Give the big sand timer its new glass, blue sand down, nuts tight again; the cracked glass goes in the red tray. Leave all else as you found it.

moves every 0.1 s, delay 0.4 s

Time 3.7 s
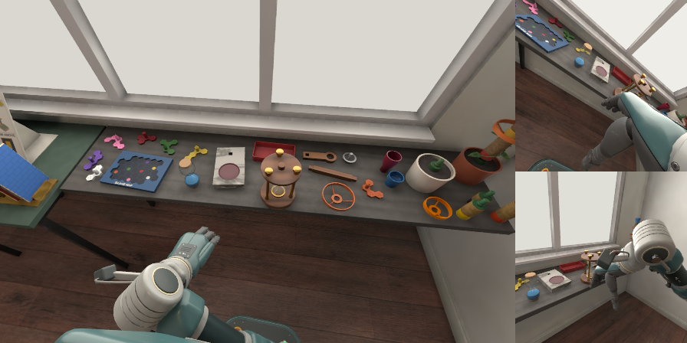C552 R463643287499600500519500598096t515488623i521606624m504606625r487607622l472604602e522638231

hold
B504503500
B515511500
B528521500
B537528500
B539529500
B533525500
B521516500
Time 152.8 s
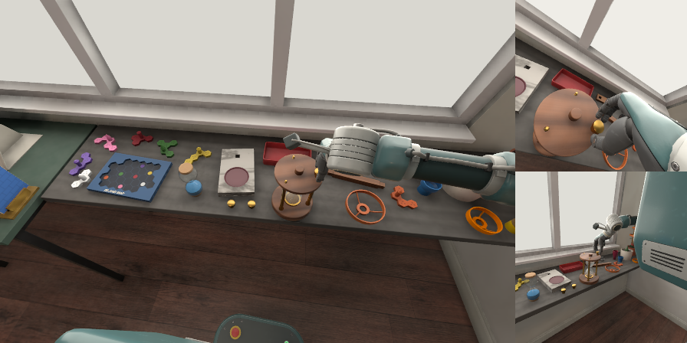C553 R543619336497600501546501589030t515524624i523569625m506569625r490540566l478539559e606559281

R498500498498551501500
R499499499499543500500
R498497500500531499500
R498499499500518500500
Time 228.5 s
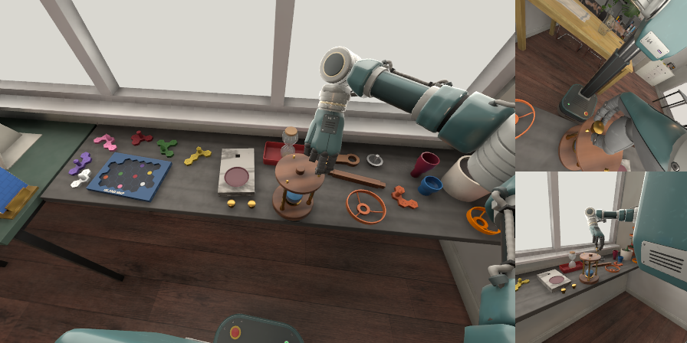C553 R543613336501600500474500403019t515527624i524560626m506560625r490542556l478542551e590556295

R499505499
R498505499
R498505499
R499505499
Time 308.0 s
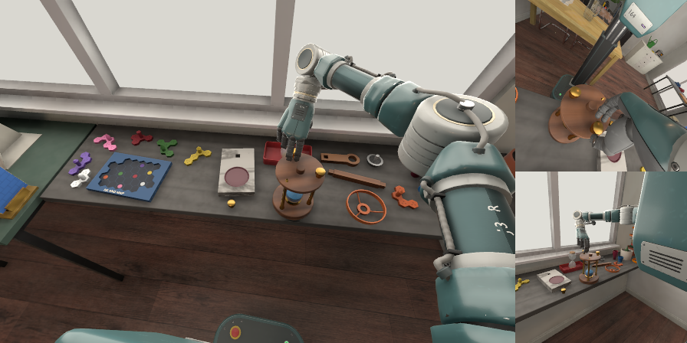C553 R529619352500600499461499408029t515525624i524568626m507569626r490540566l479539559e568558306

R500500500500537501500t501505499i499497499m500498499
R500500501500544501500t502511498i499496498m499498498r500500498l500500499
R500500501500548501500t502514497i499493498m499495497r500500497l500500497
R500500500500548501500i499492497
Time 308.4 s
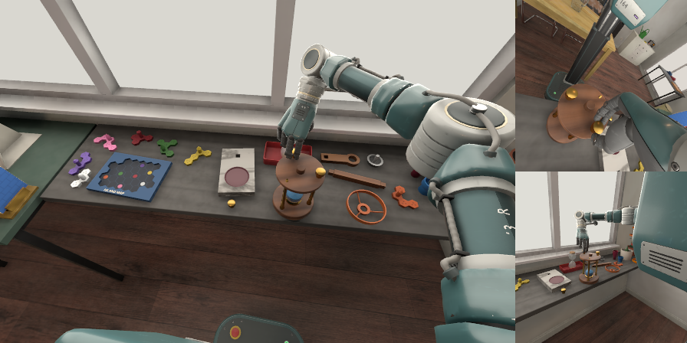C553 R529619352500600500441500419021t514526625i524561627m507562626r490540566l479539559e575559303

R500501500500548501500m500493497r500500497l501500497
R500501500500548500500t502510497r500500497
R501500500500548500500l501501498
R501501501500548501500r500500497l500500498
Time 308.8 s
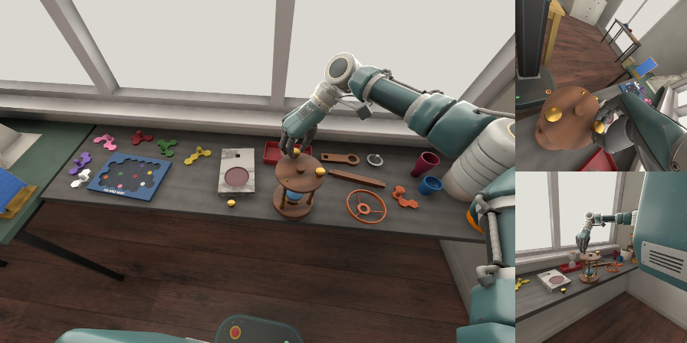C553 R529619353500600500403500475019t514529624i524562626m506563626r490540563l479539557e592561293

R501501500501547500500
R502502500503543498500r500501497l500500498
R502502499503542497500
R501502499500548500500
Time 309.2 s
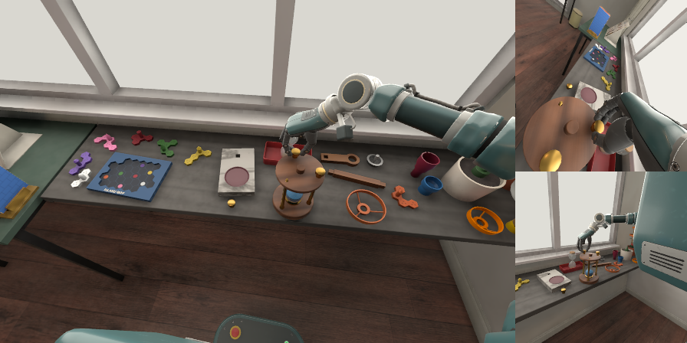C553 R529619353500600499410501545018t515529624i525562626m506563625r490540560l479540554e603556284

R500502499499554503500r499501498l500501499
R499502499500553503500
R499502499500550501500
R499502499500548499500t501510498r500502499l500501499
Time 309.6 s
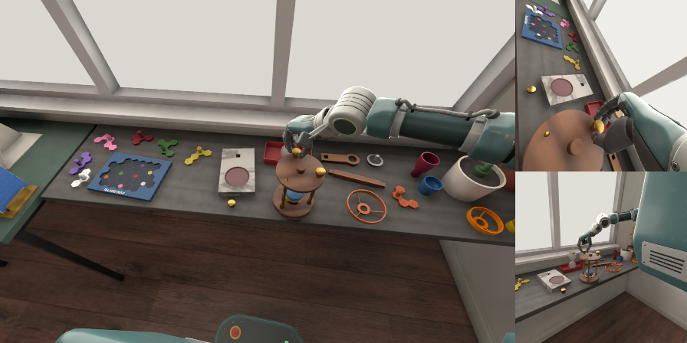C553 R530619353503600501448501586018t515530624i525562626m507563625r490541558l479540552e605549282

R499502499499548499500
R499502498499548499500
R499501498499548499500
R499501498499548499500
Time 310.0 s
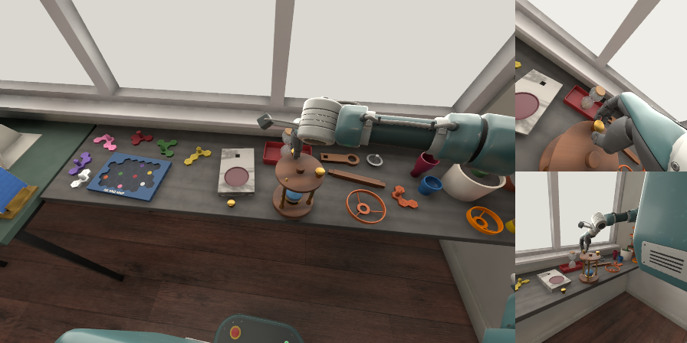C553 R529619353499600500531500595018t515529624i525562625m506563625r490542556l478541551e594553292

R499502498499548500500
R498502498499548500500
R498501497499548499500
R498501497499546499500
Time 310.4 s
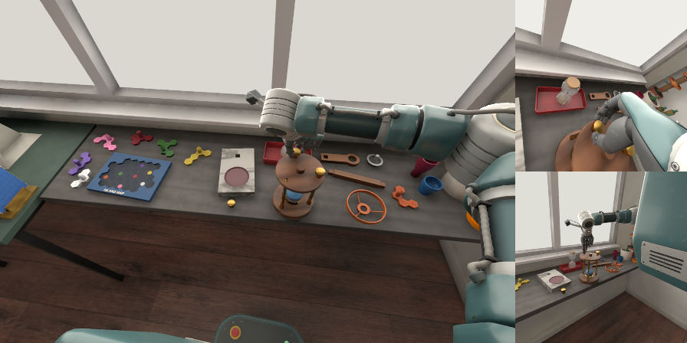C553 R530619354499600500586501551018t514529624i524561625m506563625r490543556l478542551e580558301

R497501498500538500500
R497500498500527500500
R498500498499514500500
hold
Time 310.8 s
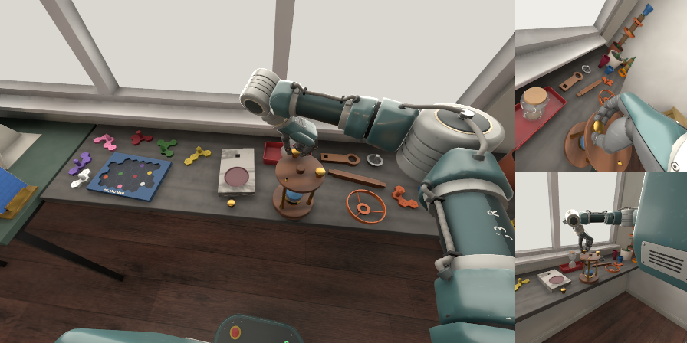C553 R530619353500600500599500483018t515529624i524561625m506562625r490543556l478542551e567559306

hold
R498500499500499500500t501509498i499495499m500496499
R498500499500498500500t500503500i500498500m500499500
R498500499500495500500t500499500i500501500m500501500
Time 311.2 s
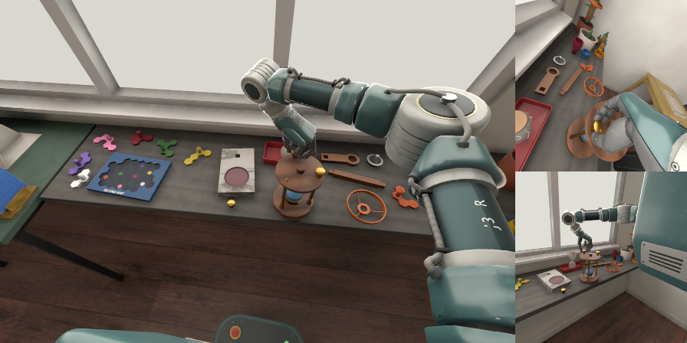C553 R530619353500600500591500459018t515529624i524561625m506562625r490543556l478542551e563556307

R498501499500491499500t500498500
R499501499500482499500i500501499m500502499
R499500499500472500500t500497500i500502500m500502500
R499499499500461500500t500496500i500506500m500505500r500499501l500499501e516473494
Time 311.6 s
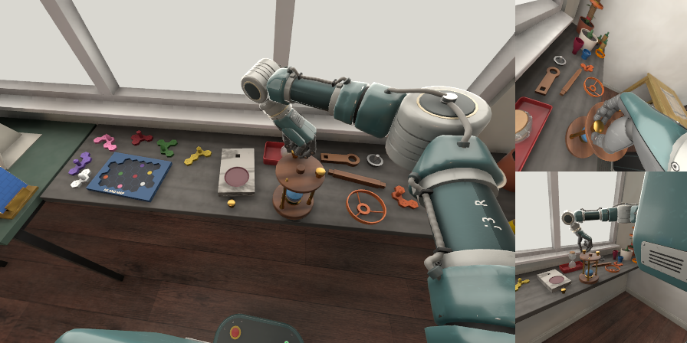C553 R530619353500600500593500462020t515528625i525563626m507564626r490543556l478542551e563556307

R499499499501453499500t500498500i499506500r500499502
R500498499501450499500r500498506l500499504
R500499499500449499500i499501500r500499504l501499503e532486485
R500499500500449499500r500499507l501499506
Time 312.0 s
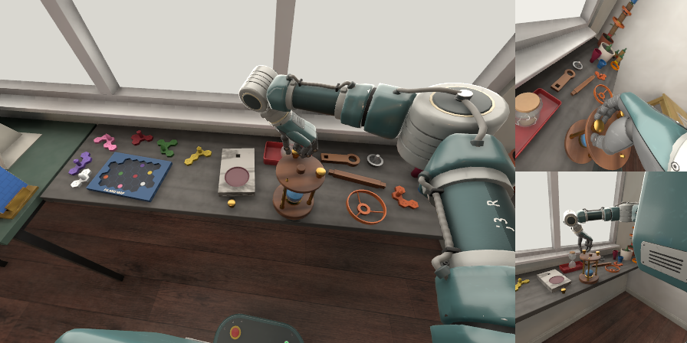C553 R529620353500600500600500502027t515525625i525566626m507567625r490543556l478541551e568550305

R499499499500449500500i500499500r500499505e538492478
R499499499500449500500r500499504l500499504e539495475
R500499499501449500500l500500502e536496474
R499499500501449500500r500500501
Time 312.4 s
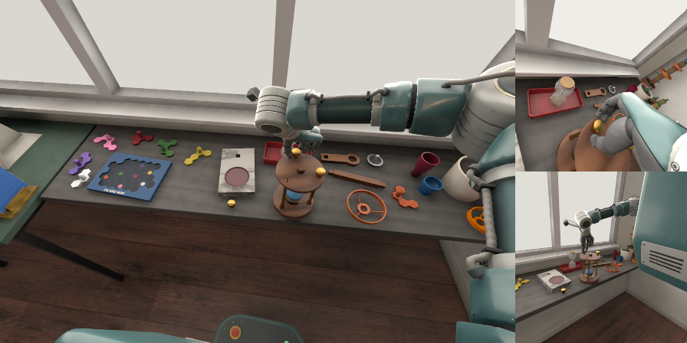C553 R530619353500600500570500571031t515524625i524570626m506569625r490541562l478540555e581543299

R499499500501451500500e526497477
R500499500500458500500
R500498501500466500500
R499498501500470500500
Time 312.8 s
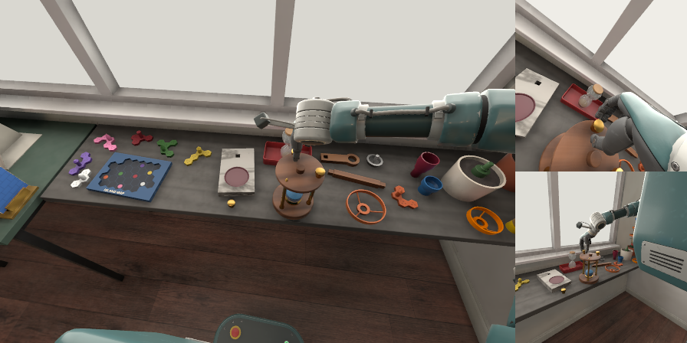C553 R529619353500600500500500600030t515524625i524569626m506569625r490540566l478539559e596541289

R499499501501471500500
R499499500501472500500
R499499500500473500500e506527500
R499500499500472500500
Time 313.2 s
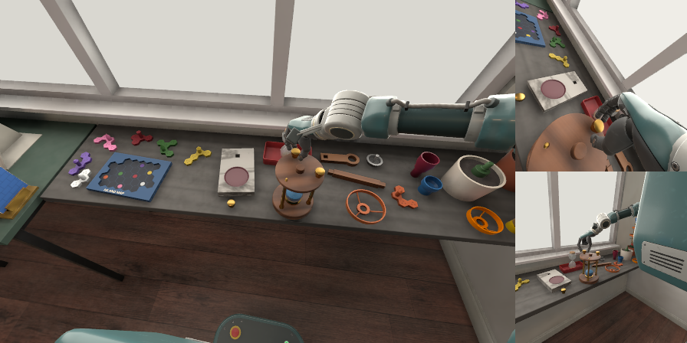C553 R529619353500600499447501585030t515524625i524569626m506569625r490540566l478539559e601538284

R499500498500468500500
R498500498501464500500
R498500498501460500500e485521516
R498500499501455499500
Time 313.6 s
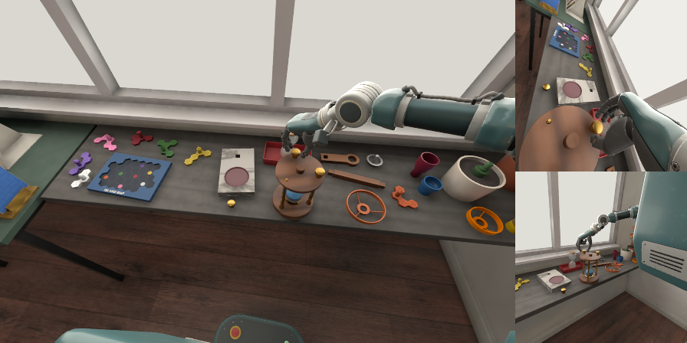C553 R529620353500600500417500556030t515524625i524569626m506569625r490540566l478539559e603548283

R498498499501450499500
R498500498500448499500e458508531
R498500498500448499500
R498499499501449499500
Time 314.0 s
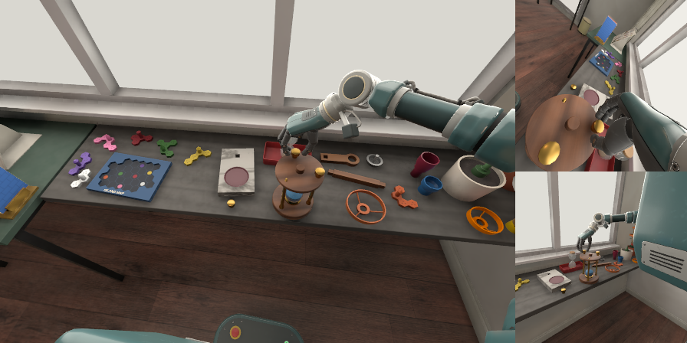C553 R529619353500600500400500500030t515524625i524569626m506569625r490540566l478539559e597556289

R498500498501452498500e452498523
R499500498501462498500
R500499499501475498500
R500500499500488498500
